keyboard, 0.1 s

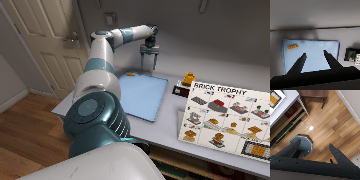R 464 345 -197, 0 100 0, 38 0 -93, 128. L 99 469 795, 0 100 0, 98 0 -20, 78. Base. Head 68 41. Camera 591, 0 66 75, 100 0 0

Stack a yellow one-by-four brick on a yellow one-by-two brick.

L> a21 f7 w10 q1
